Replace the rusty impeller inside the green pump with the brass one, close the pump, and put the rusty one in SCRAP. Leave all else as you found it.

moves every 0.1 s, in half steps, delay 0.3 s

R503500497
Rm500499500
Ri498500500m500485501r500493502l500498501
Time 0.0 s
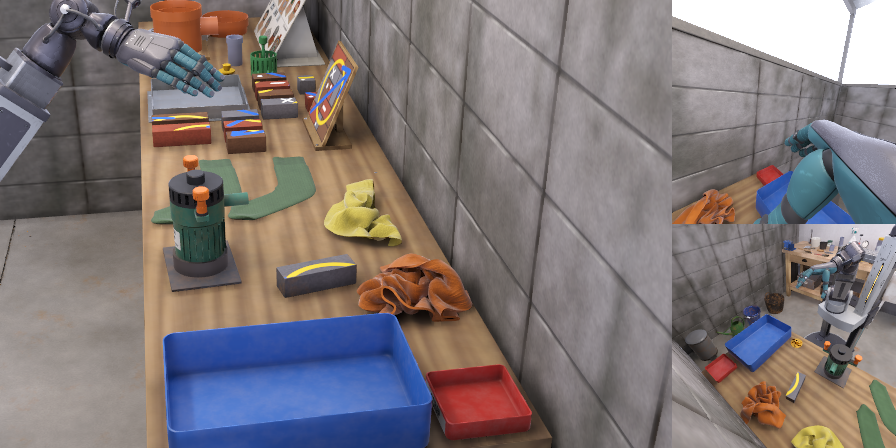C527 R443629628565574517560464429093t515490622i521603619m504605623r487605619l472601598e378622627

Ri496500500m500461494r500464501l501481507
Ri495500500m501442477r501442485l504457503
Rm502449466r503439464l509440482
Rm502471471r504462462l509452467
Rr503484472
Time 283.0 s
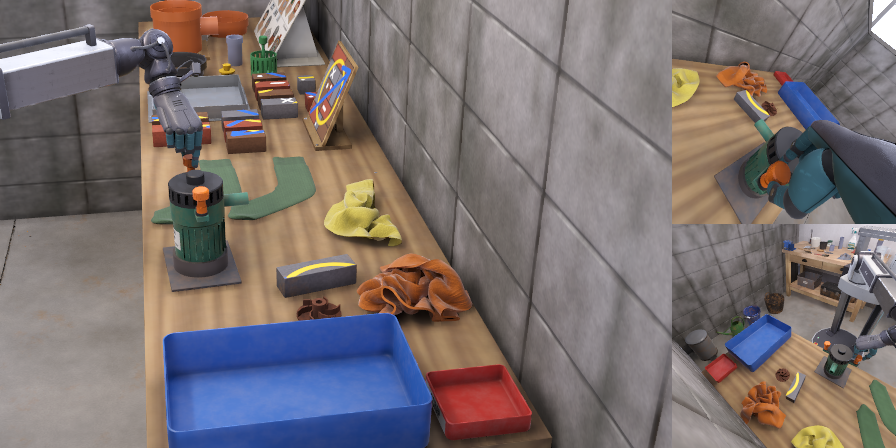C527 R426693697501600501547500412007t516528622i516567623m507532570r492528565l483531557e391643702

R500498497
hold
Rt502515495i501485497
Rt500505499i500495499
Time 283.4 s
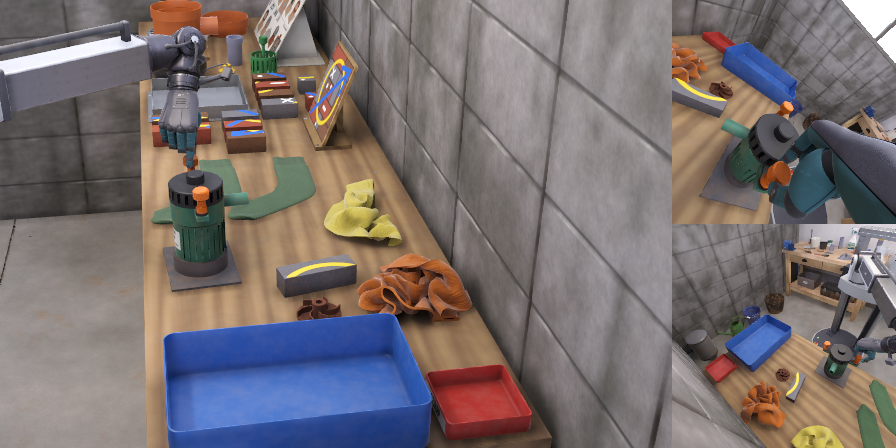C527 R426693697501600500500500400007t516528622i516567623m507532569r492529565l483531557e404643708

Rt500499500i500501500r500499500
Rr500499500
R500500497500496500500i500501500r500500499
R501500498500476500500t500500499i500501500r500501500
R501500498500450500500t500498500i500503500
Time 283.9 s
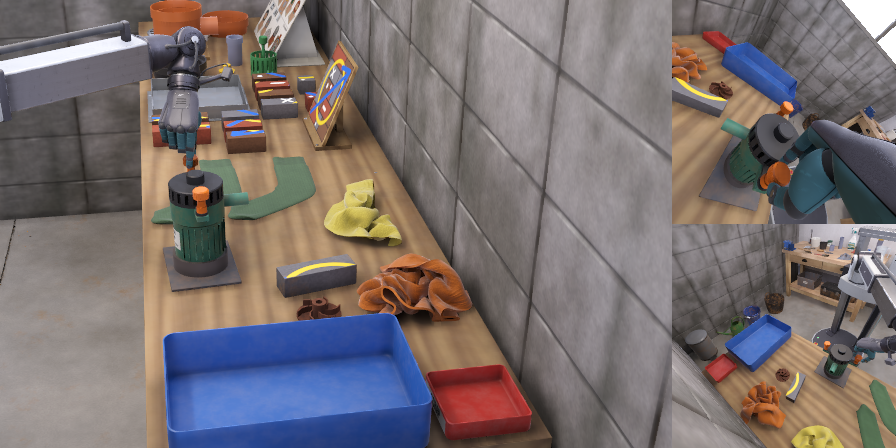C527 R426693697501600500500500400009t516526622i516567623m507532569r492528565l483531557e404643708

R500500497500422500500t499494500i500507500m500500504r500500503l500500503
R501500496502400501500t499495500m500501507r500500505l500500505
R501498496503390500500t499497500i499503500m500502512r499502509l499501510
R500498497501388498500m500502507r499502507l500500506
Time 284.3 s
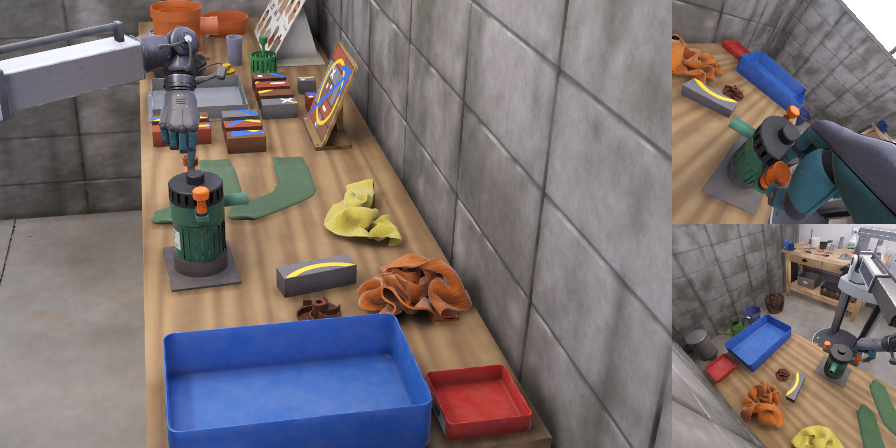C527 R426693697500600500518500402011t516525622i516570623m507532570r492529565l483531557e399644707

R501500498501388498500m500502506l500500503
R503502497503390500500m500502504r500501503l500501502
R503500497503390500500r500501503l500501502
R501498496504388498500m499501503l500501505
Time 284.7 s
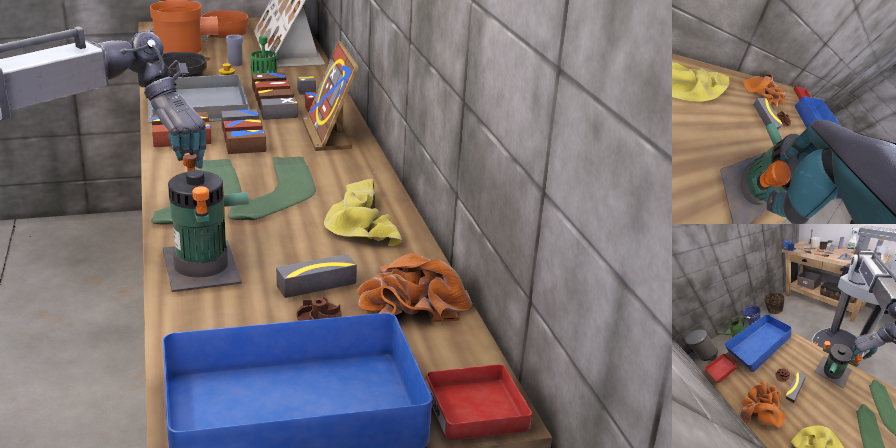C527 R426693697499600500582500443019t515520622i515575623m507534580r492530574l482531565e383643693

R503498497504388498500
R503500497504388498500m500501502
R503500497504388501500m500500502
R503498497504388501500
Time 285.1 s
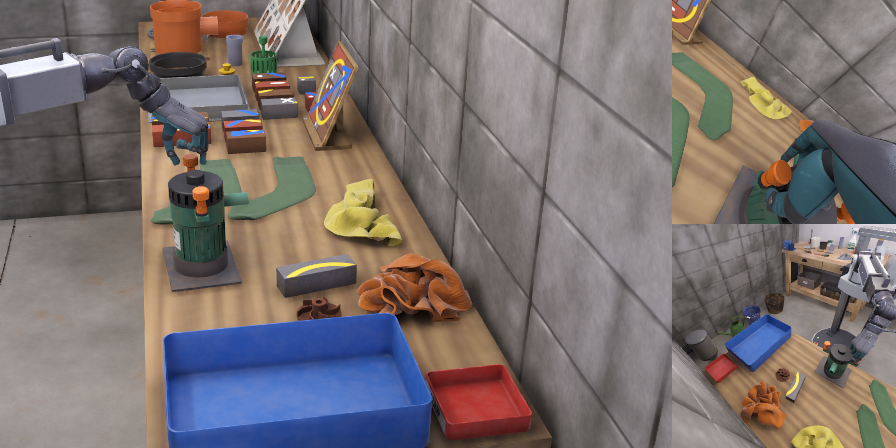C527 R426693697499600499598501521020t515520622i515575623m507536584r492531577l482532568e380643673

R504498498504390501500m500500501
R504498498503388503500
R504498498503388503500
R504498498503396503500
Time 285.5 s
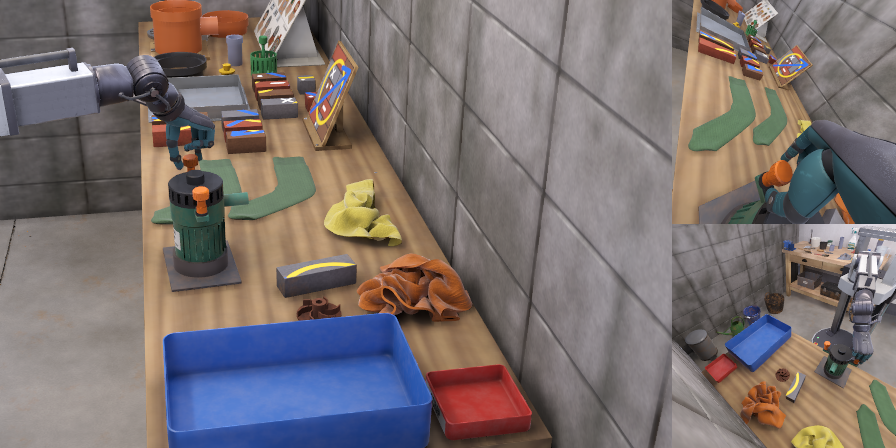C527 R426693697500600499552501586020t515520622i515574623m506536586r492531578l482532570e393644660

R503498497503432503500
hold
hold
hold
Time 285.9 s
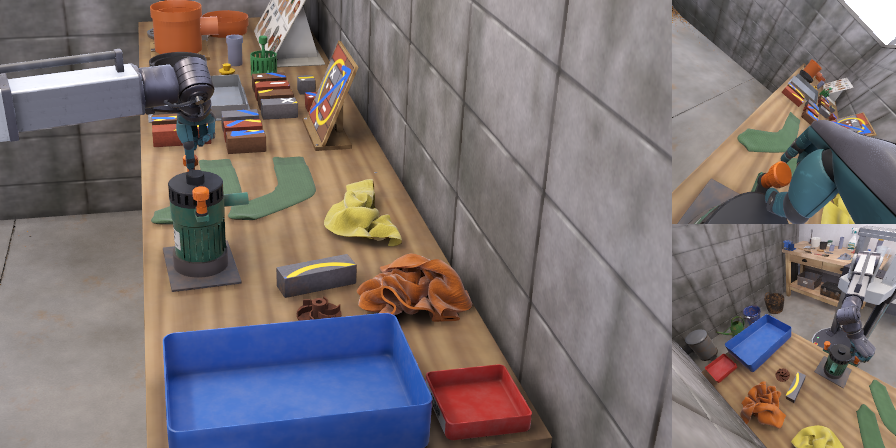C527 R426693697501600500475501597020t515520622i515574623m506536587r492531578l482532570e414644661

R501500498t500502500i500493500
Rt500505500i500490499
Rt500509500
Rt500501500i500497500
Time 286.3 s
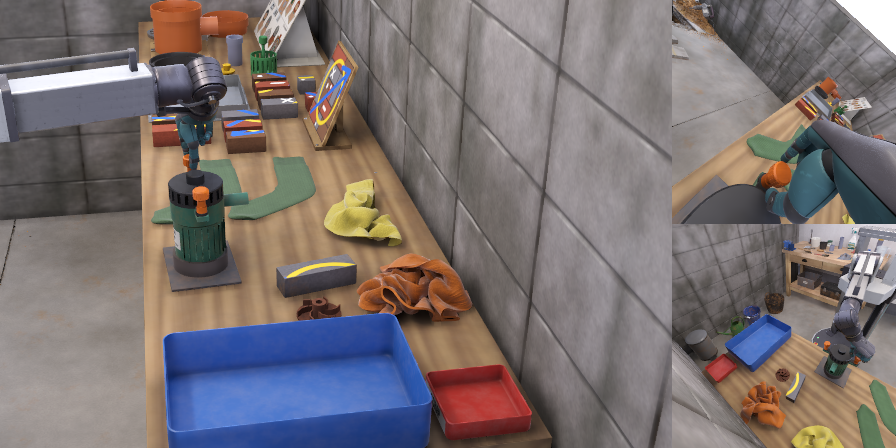C527 R426693697500600500464500593020t515520622i515574623m506536587r492531578l482532570e417644662

Rt500503499i501493499m500499499r500500498l500500499
R503500497500504500500t501510496i502485497m500498496r500499496l501500497
R503500497500524500500t502517494i503479495l501499496
R501500496500550500500m500498496r500499496l501499496
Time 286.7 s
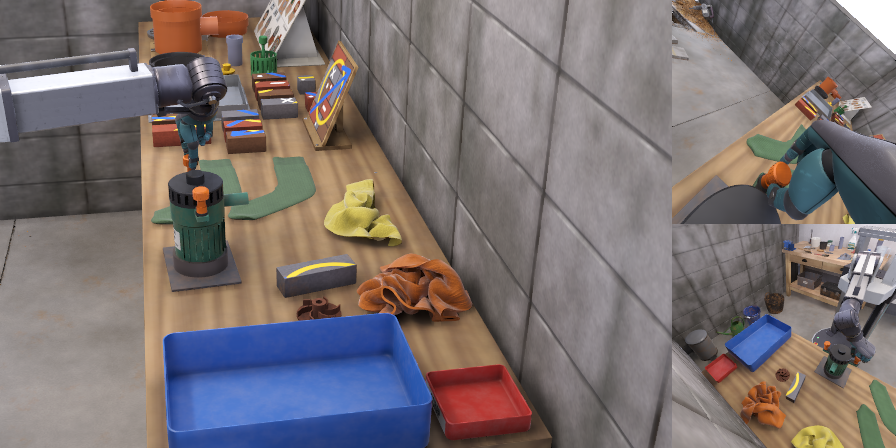C527 R426693697500600500464500593012t515525622i515568623m506536587r492531578l482532570e417644662

R501498496499580502500t501516495i503479495m500498496r500499496l501499496
R501498496497602500500t502516495m500498496r500499496l501500496
R500500497498610499500m500499496r500499496l501500496
R501500496498612499500m500499496r500499496l501500496
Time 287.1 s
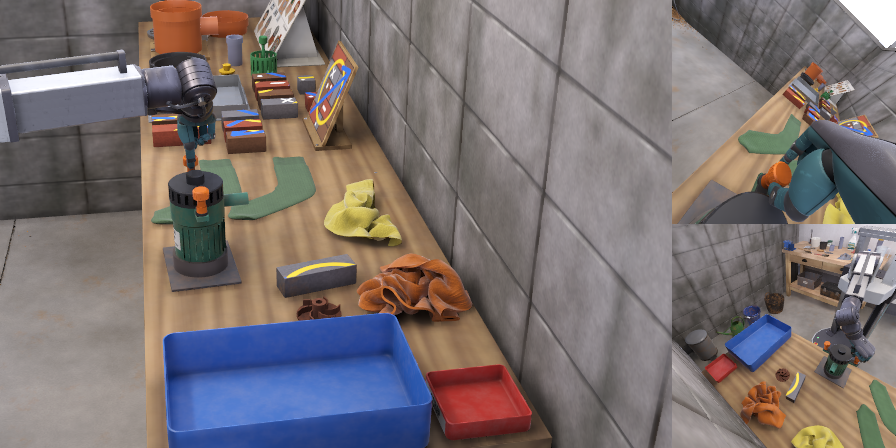C527 R426693697500600500489500599008t515527621i515567623m506534582r492530574l483531565e412644660

R499500494498614499500m500499496r500499496l501500496
R499500494498612499500m500499496r500499496l500500497
R498500496497612497500m500499496r500499496l500500498
R498500496497612497500
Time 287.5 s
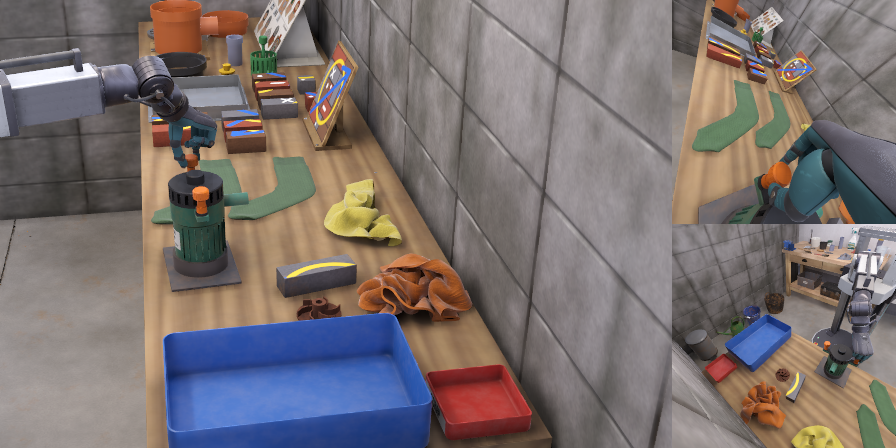C527 R426693698499600500564501577007t515527621i515566623m506532577r492529569l484531560e393644660

R498500496497614497500m500500497r500500497
R498500496498614499500
R498500496497614500500
R497498497497612500500m500501498r500501498
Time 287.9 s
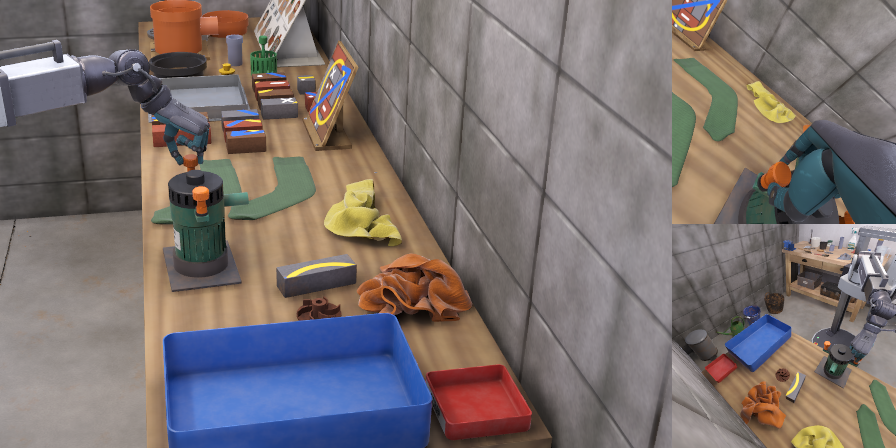C527 R427693697499600501600500507007t516527621i515566623m507531573r492528566l483531557e380644674

R498498499497612500500
R498498499497612500500
R498498499497612503500
R500498500497604503500
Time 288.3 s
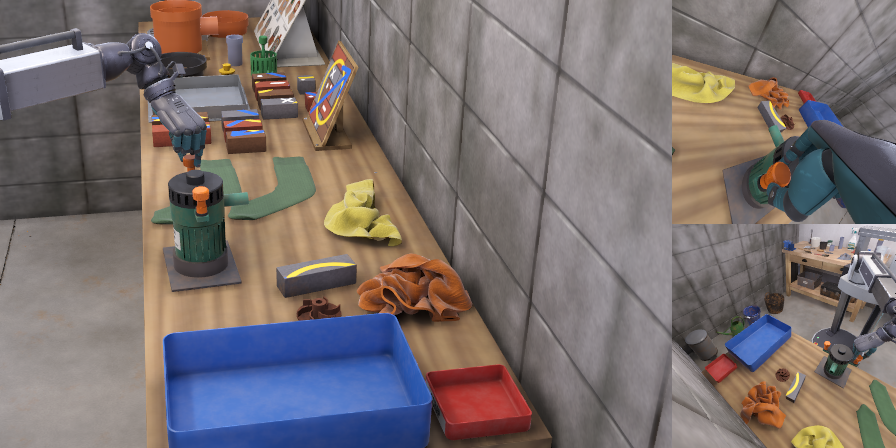C527 R427693697501600501573500431007t516526621i515565623m507532571r492529565l483531556e384644693

R500498500497568500500
hold
hold
R499498502500500503500
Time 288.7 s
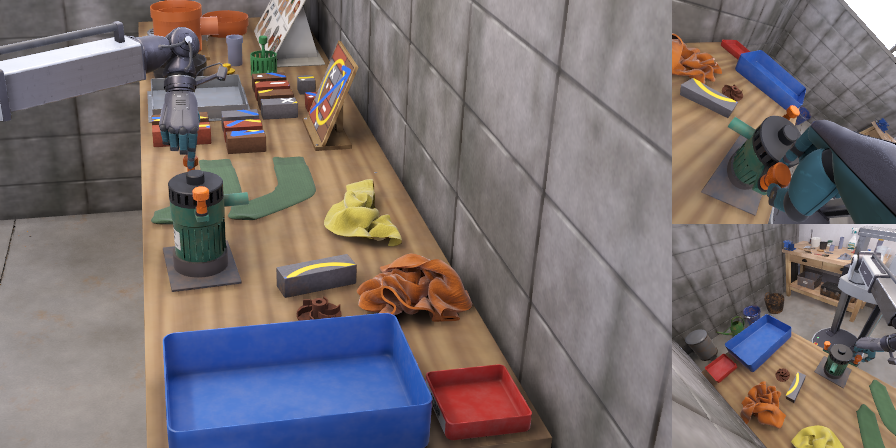C527 R427693697501600500505500400008t515526621i515565623m507533570r492529565l483531556e401644707

hold
Rt501514496i502486497
Rt501505499i501495499r500500499
Rt500499500i500501500r500500501
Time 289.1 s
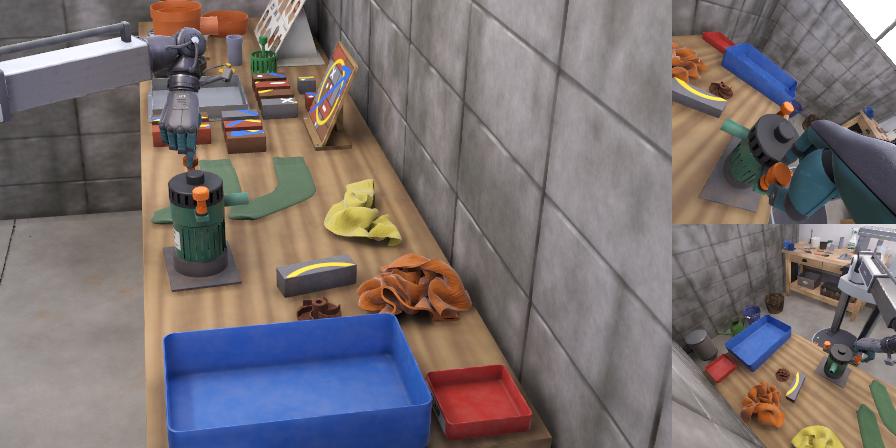C527 R426693697500600500500500400008t515526621i515565623m507533570r492529564l483531556e404644708

Rr499500500
R498498499502496501500t500499500r500500499
R500498497502476501500t500498500i500499500r500500499
R501498498500450500500t500497500i500501500
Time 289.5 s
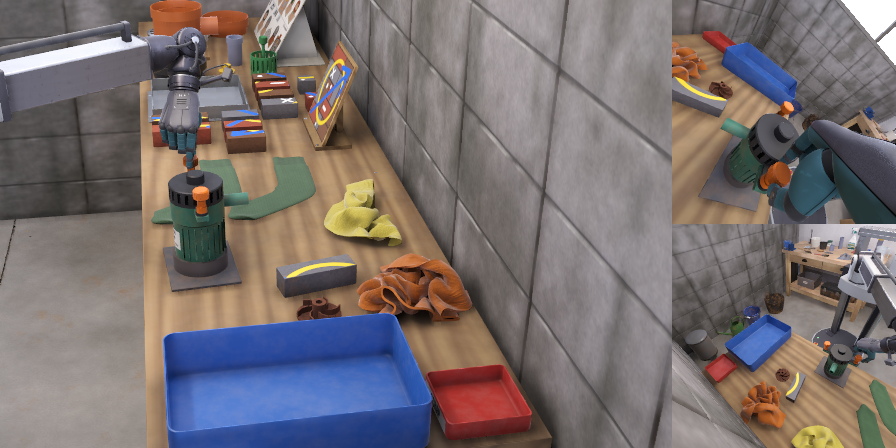C527 R426693697500600500500500400010t515525622i515568623m507533570r493529565l483531557e404644708

R501500498501422498500t500494500i500507500m500500504r500500503l500500503
R501500498501402498500t500496500i500507500m500501505r499501505l499500505
R501500496501390498500t500498501m500502511r499501505l499501510
R500500497501388498500t500501501i500501500m500501506l500500506
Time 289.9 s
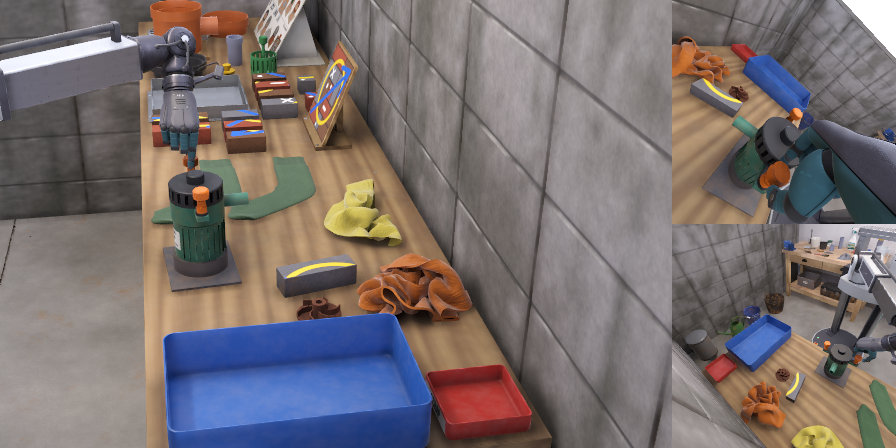C527 R426693698499600500526500403013t515523621i515569623m507533570r492529565l483531557e399643707

R500500497503388500500t500501500m500501504r500501503
R501500496503390500500m500501503r500501503l500501502
R503500497503390500500r500501503l500501503
R503500497503388500500m500501503r499501503
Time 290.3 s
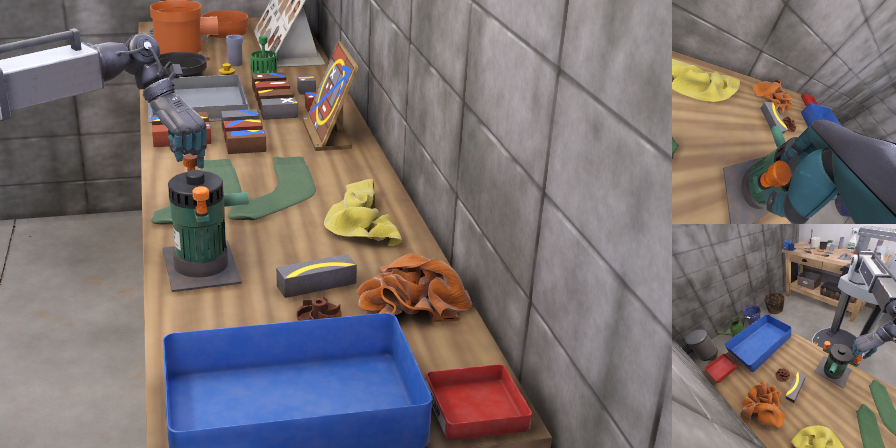C527 R426693698499600499588500452019t515520622i515575623m507534580r492530572l482531564e383644693

R503500497504390498500m500501503r499501503l500501502
R503498497506390499500m500501503l500501502
R503498497504390501500m499501503r500500502l500501502
R503498497504388501500
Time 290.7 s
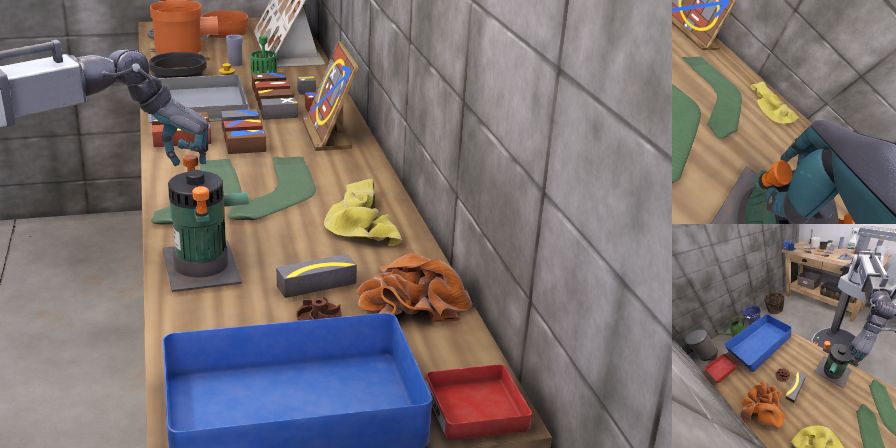C527 R426693698499600498595501531019t515521622i515574623m507535583r491531576l482532567e380644674

R503500497504388501500
R504500498503390503500m500500501l500500502
R504498498503390503500
R503498497503394503500
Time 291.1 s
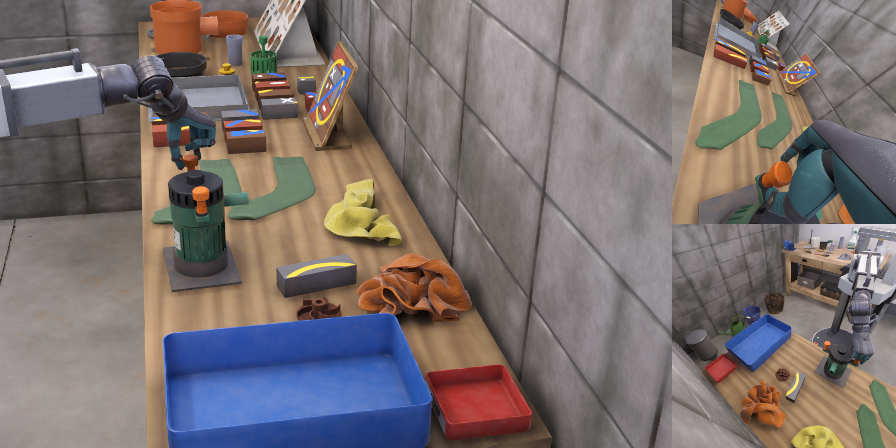C527 R426693697501600499542501591020t515521622i515574623m506536586r491531578l482533569e393644660

R503498497503432503500
hold
hold
R500500497499500502500
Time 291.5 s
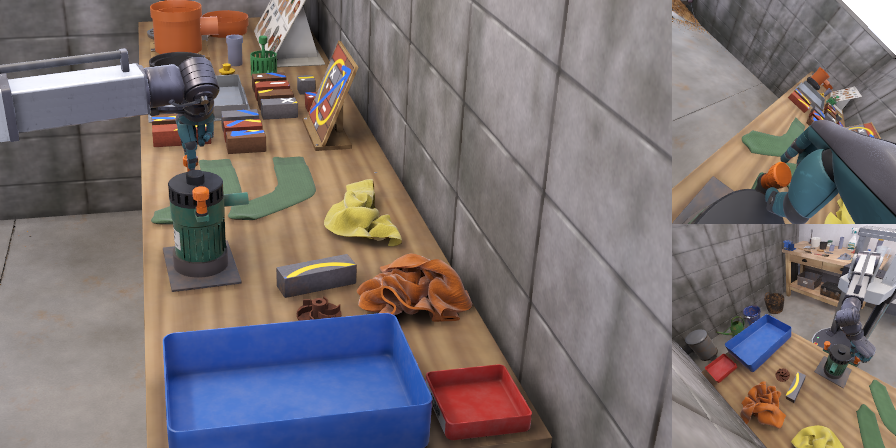C527 R426693698501600500468500595020t515521622i515574623m506536587r491531579l482532570e413644661

hold
hold
Rt500501500i500493499
R503498497t500505500i500490499
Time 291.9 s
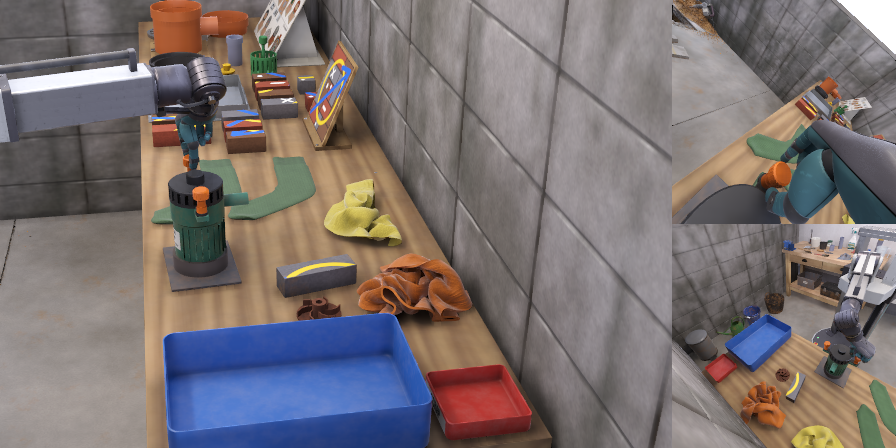C527 R426693697500600500464500593020t515521622i515574623m506536587r491531579l482532570e417644662

Rt500508500i500492499
Ri500501500
Rt500502499i500497499m500500499r500500498l501500500
R501500498500504500500t501508497i502489498m500498496r500499496l501499497
R501500498500526500500t502514495i503481496l502499496
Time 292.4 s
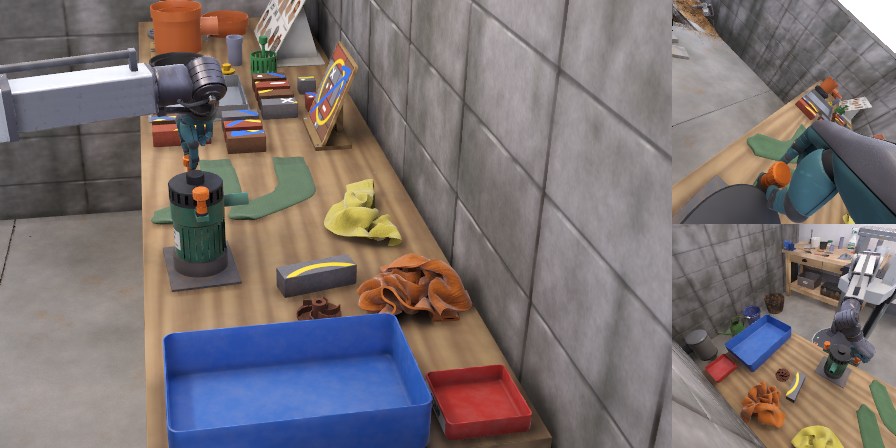C527 R426693697500600500464500593012t515525622i515568623m506536587r491531579l482532570e417644662

R500500497500552500500t502515495m500498496r500499496
R500500497500578500500t502516495i502482496m501498496r500499496l502500496
R500500497500600500500m501498496r500499496l501499496
R500500497500610500500m500499496r500499496l501499496
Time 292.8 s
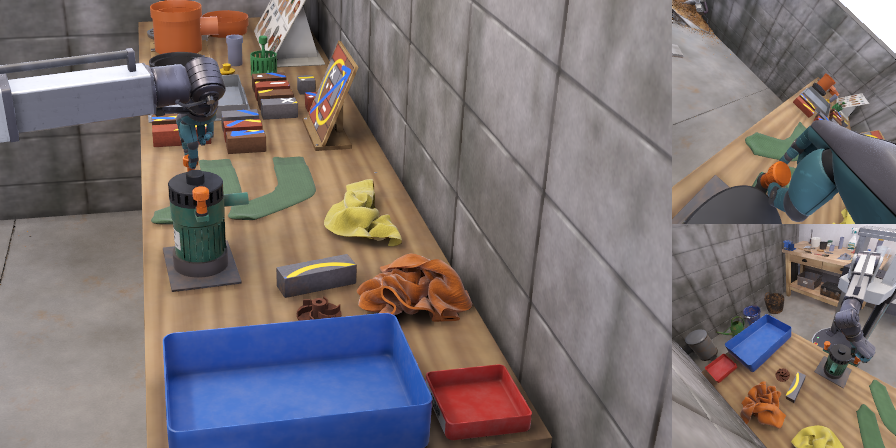C527 R426693698500600500472500596009t515527621i516567622m506535584r491531576l482532568e415644661

R500500497498610499500m500499496r500499496l501499496
R501500496498612499500m500499496r500499496l501500497
R500500497498612499500i502481495m500499496r500499496l501500497
R500500497498612499500t503515495m500499496r500499496
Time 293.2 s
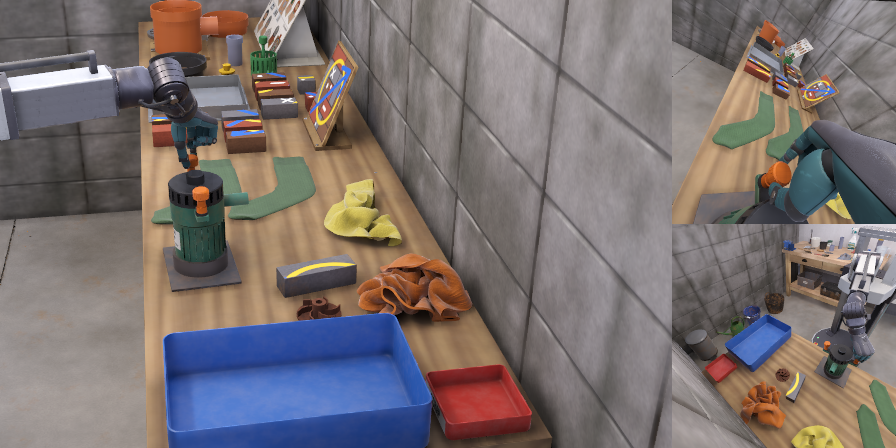C527 R426693697499600500538500593007t514528621i516567623m507533579r491530572l483531563e397644659

R500500497498612499500
R500500497498612499500m500500497r500500496l500501499
R500500497496612499500
R500500497496612499500
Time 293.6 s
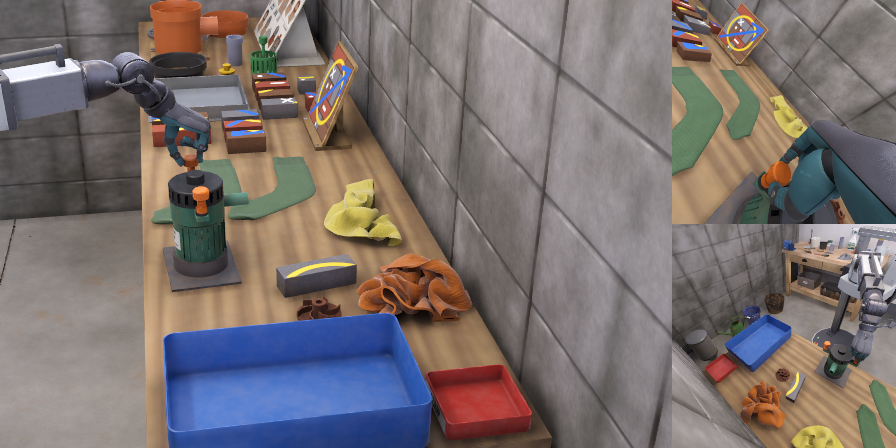C527 R426693697499600501593501536007t515528621i515567623m507532575r492528568l484530558e382644669

R500500497497612500500m500501498r500501497
R500498497499612502500
R501498498497612503500
R500498500497610503500
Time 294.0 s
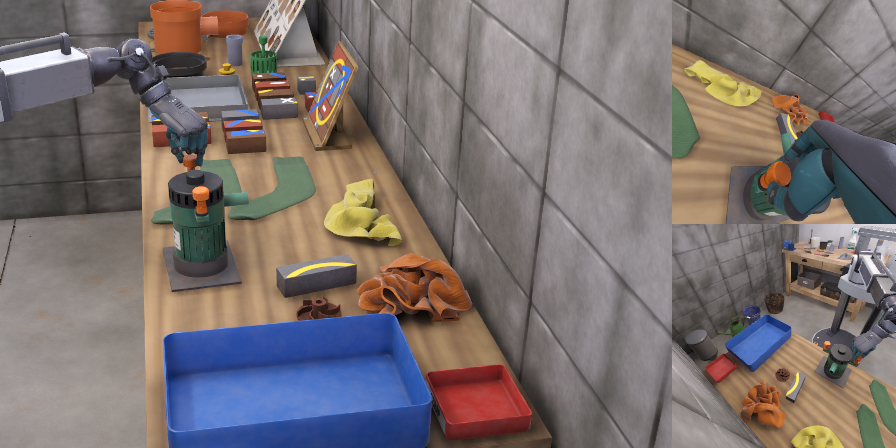C527 R426693697500600501590500456007t516527621i515566623m507532572r492528565l483531557e381644689

R500498500497604500500
R501498498497566500500
hold
hold
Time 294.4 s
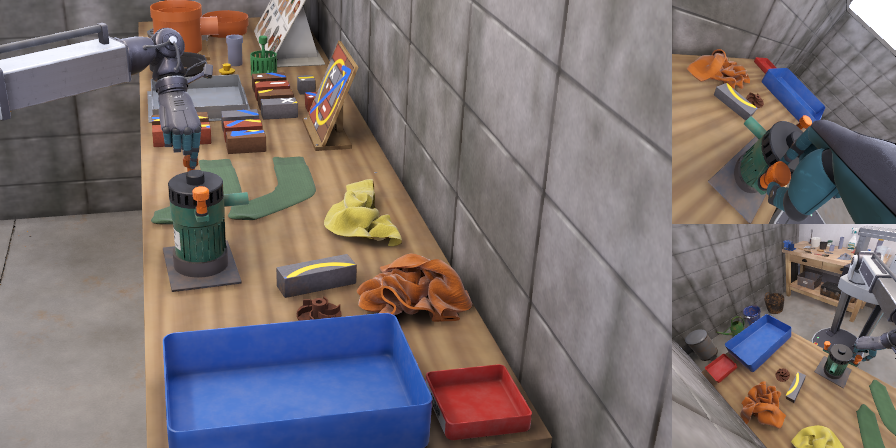C527 R426693697501600501528501404007t516527621i515566623m507533570r492529564l483531556e396644705

hold
hold
R498498499502500501500
R498496499
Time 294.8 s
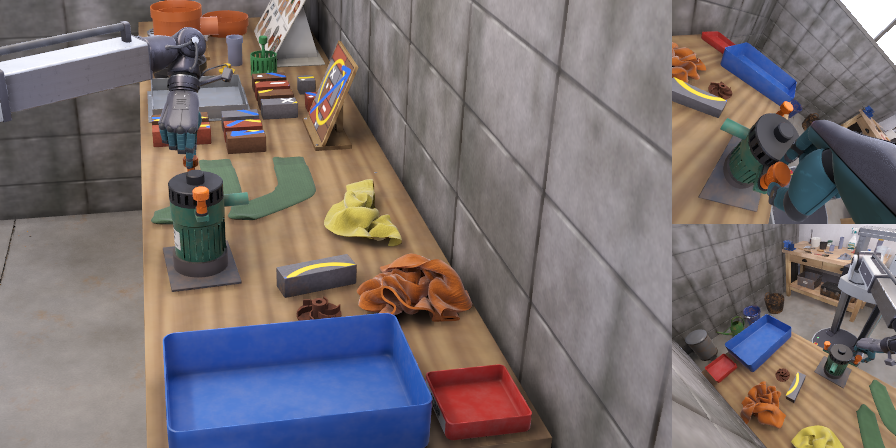C527 R426693697501600499500499400007t516527621i515566623m507533570r492529564l483531556e404644708

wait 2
Rt500508498i501491498r500500499
Rt500499500i500499500r500499500l500500499
Ri500501500r499500500l500500499
R501496498500496500500r500501500l500500501
R501498498500474500500t500499500i500501500r500501500l500500501
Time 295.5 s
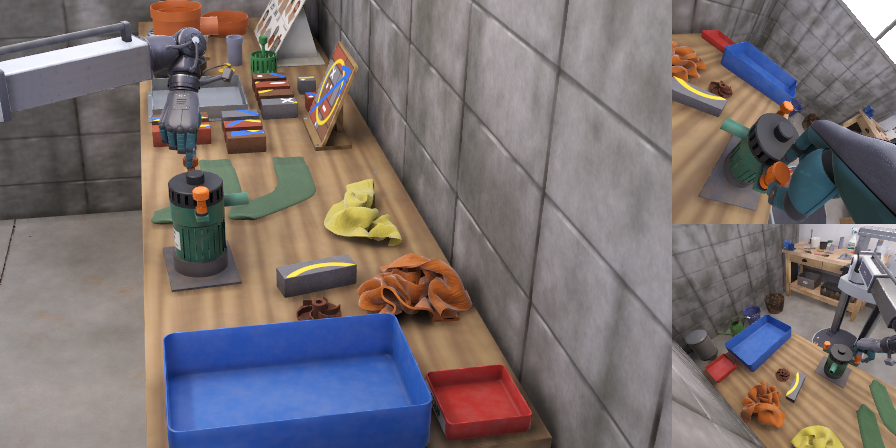C527 R426693697500600500500500400008t516527621i515567623m507533570r492529564l483531556e404644708

R501500498500448500500
R500500497500422500500t500497500i500502500
R500500497503402500500i500502500r500500499
R500500497503392500500
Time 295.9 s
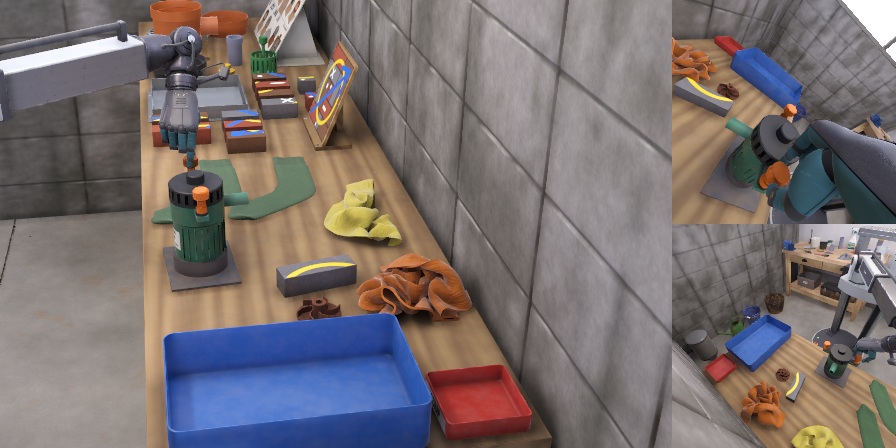C527 R426693697500600500513500401011t516525621i515569623m507533570r492529565l483531556e402643708

R503500497501388498500m500500503r500500502l500500502
R503500497501388498500i500501500m500500506r500500505l500501504
R501500496503390500500t499499500i500502500m500501505r500501507l500500507
R500500497503390500500m500500507r499501507l500499507
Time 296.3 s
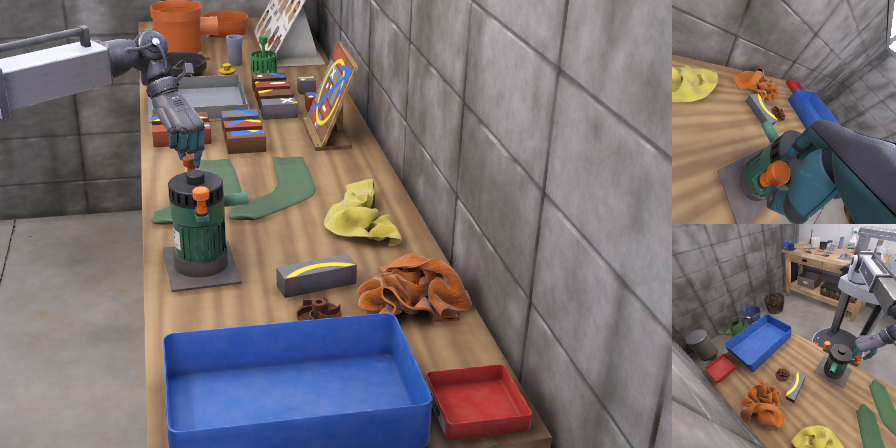C527 R426693698499600500575500434014t516523621i515571623m507533570r492529565l483531556e386643698

R503500497504390498500m499503509r499502507l500501509
R503500497506388499500i500501500r500500504
R503500497504388501500m500503506r500501503l500501505
R503498497503388500500t500499501m500501503
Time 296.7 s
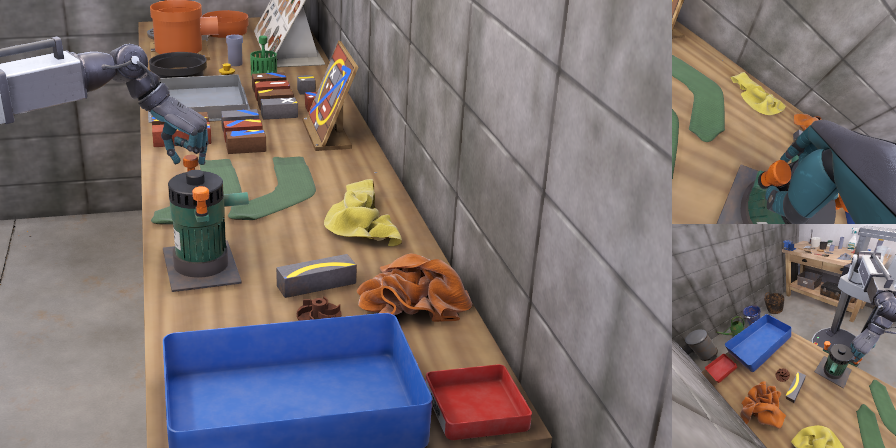C527 R426693697499600499599501510016t516522621i515573623m507533578r492530573l483531564e379643678

R504498498504390501500m500501502r500501501
R504500498504390501500m500500502
R504500498504388501500l500501501
R503498497503388503500m500500501
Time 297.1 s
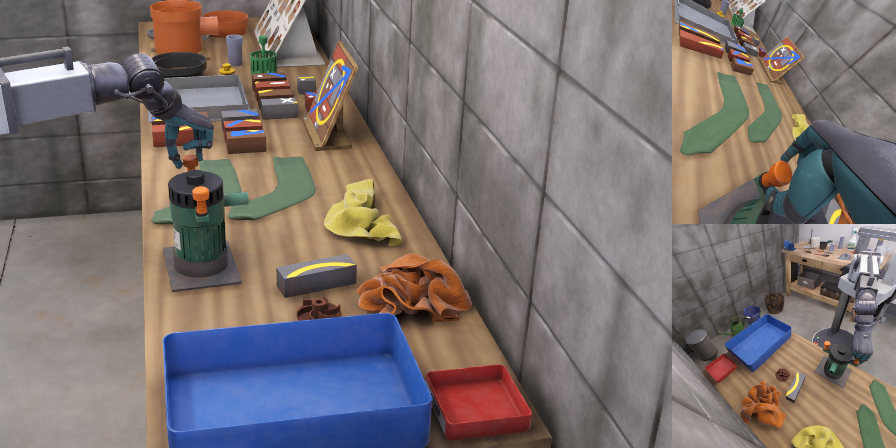C527 R426693697500600498560501580019t515521622i515574623m506536585r492531578l482532569e388643663

R503498497502394504500
R503498497502432504500
hold
hold
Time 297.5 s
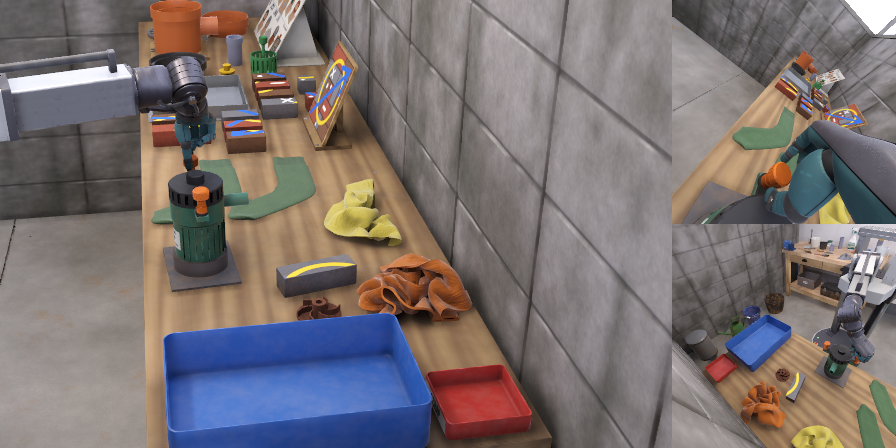C527 R426693697501600499484501599019t515521622i515574623m506536587r492532578l482532570e408644659

hold
hold
R501500498
hold
R501502498
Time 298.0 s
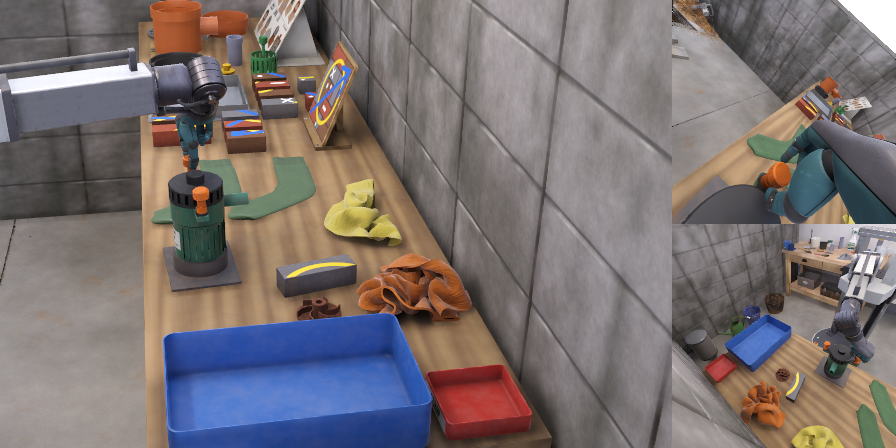C527 R426693697500600500464500593019t515521622i515574623m506536587r492532578l482532570e417644662

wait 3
Rt500504500i500498500
R501498498500498500500t500508500i500494500
Rt500506500i500491500
Rt500505500i500496500
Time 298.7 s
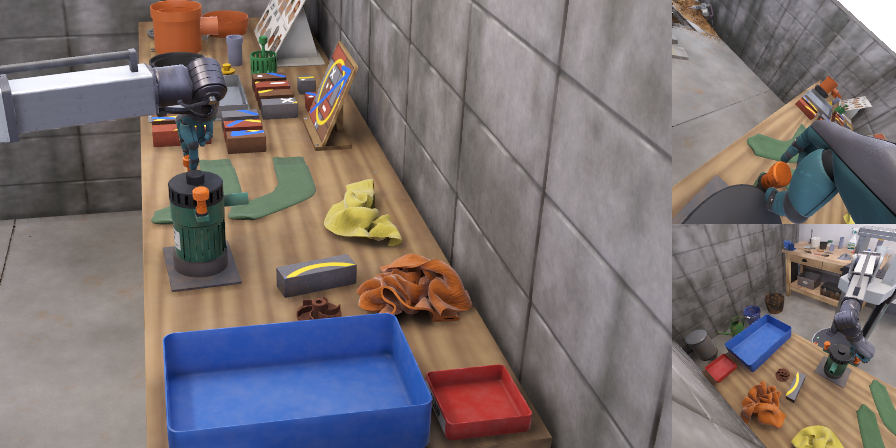C527 R426693697500600500465500594019t515521622i515574623m506536587r492532578l482532570e417644662

Rt500501499
R501500498500506500500t500509497i501493499m500500499r500499498
R501500498500526500500t501516495i502485497m500498496r500499496l501499496
R500500497500550500500t502521493i503480495m500498496
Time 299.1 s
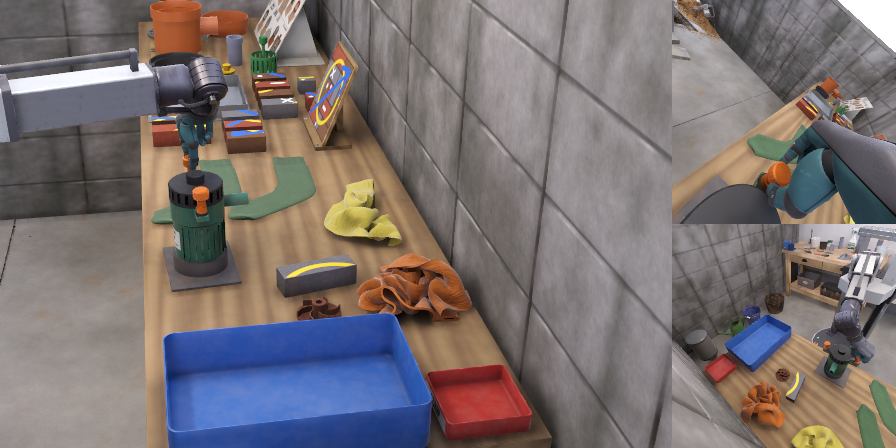C527 R426693697500600500464500593011t515526623i515568623m506536587r492532578l482532570e417644662

R500500497500578500500m500498496r500499496l502499496
R500500497500600500500m500498496r500499496l502500496
R500500497498610499500m500498496r500499496l501499496
R500500497498612499500m500499496r500499496l501499496
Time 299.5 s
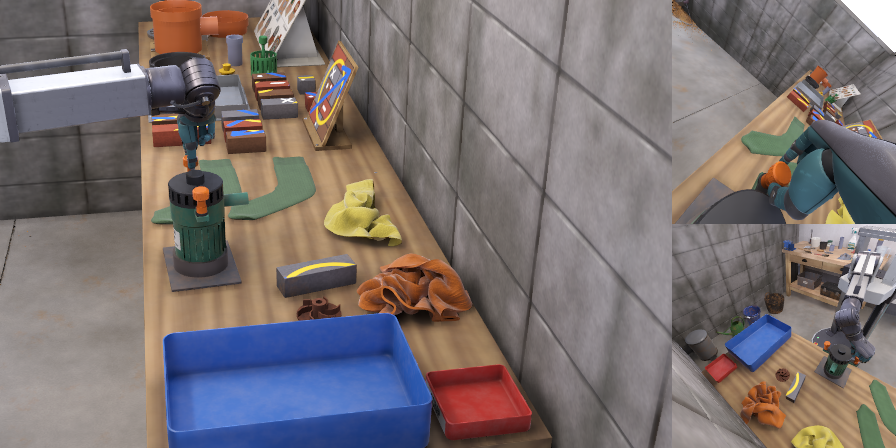C527 R426693697500600500482500598008t514527622i516567623m506535584r492531576l482532567e412644660

R500500497498612499500t505519493i502480495m500499496r500499496l500499496
R500500497498612499500m500499496r500499496
R500500497497612497500t504518494i502480495m500499496r500499496l500500498
R501500498497612497500m500499496r500499496l500501498
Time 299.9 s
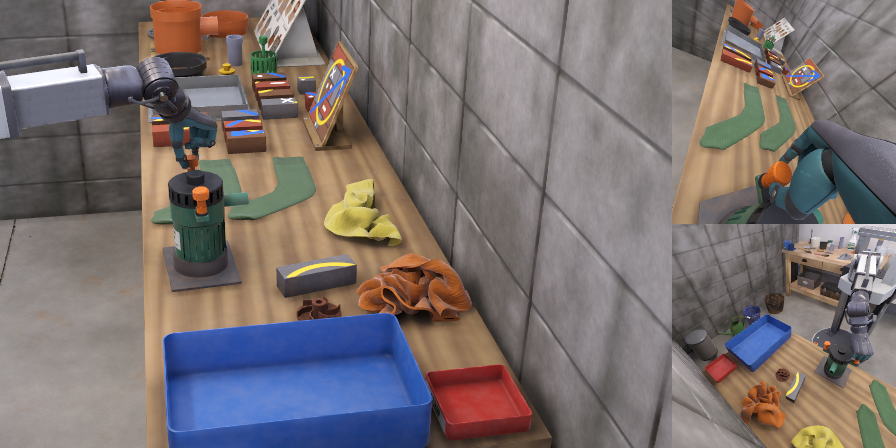C527 R426693697499600500556501583007t514528622i516567623m507533579r492530571l484531562e392644660

R501500498497612497500
R500500497497612500500m500500497r500500496l500501499
R500500497497612500500
R501498498497612500500
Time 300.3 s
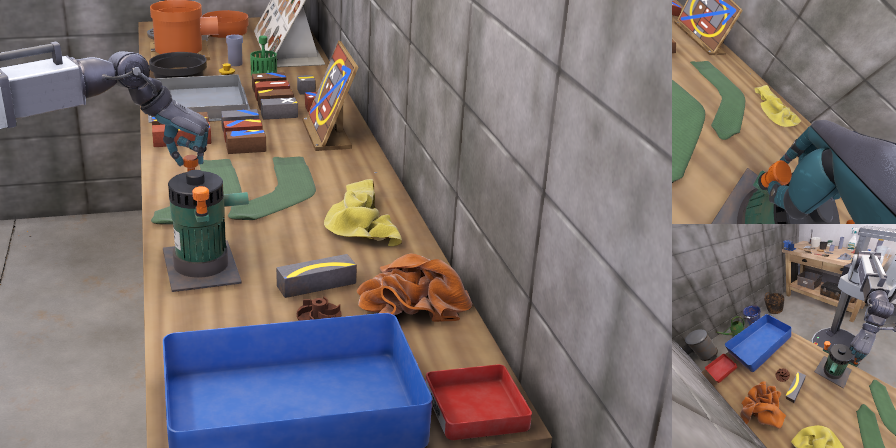C527 R426693697499600501599501516006t516529622i515568623m507532574r492528567l483530558e380644674

R501498498497610500500m500501498r500501498l501500500
R501498498496610502500
R501498498497610503500
R501498498499602502500
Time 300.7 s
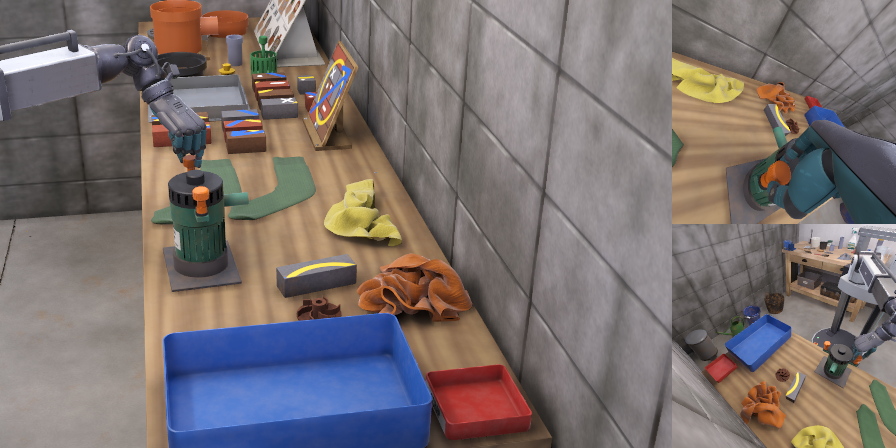C527 R426693697500600501578501438006t517528622i515568623m507532572r492528565l483531557e384644694

R500498497499566502500
hold
Rt501516495i503483496
Rt501518494i503481496
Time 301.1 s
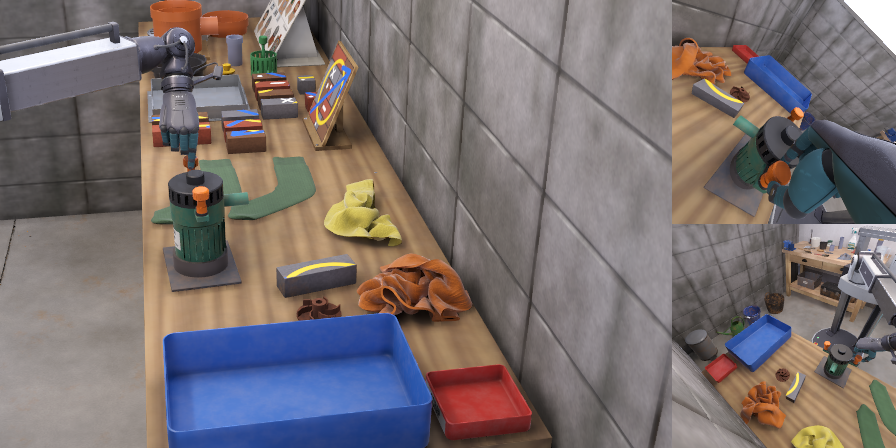C527 R426693697501600500511500401007t516528622i515567623m507533570r492529564l483531556e401644707

Rt500515496i502485497
R501498498500500500500t500505499i500495499r500500499
Rt500500499i499501500r500499500
Rt500500499r499500500
